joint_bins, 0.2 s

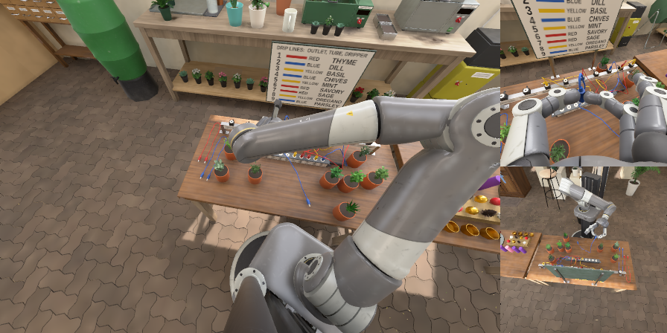R joints 6 47 92 131 118 -123 74, 443 346 371, 86 -1 -51, 3 -100 6, 5, tips 0 -18 161, 30 95 176, 0 10 159, -30 94 176. Torso joints 746. Base. Head 35 61. Camera -6 195 857, 40 28 -87, 57 -82 0

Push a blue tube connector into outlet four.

108 142 103 118 107 127 133 0 128 129 127 128 128 128 128 129 129 128 128 128 129 128 128 128 128 128
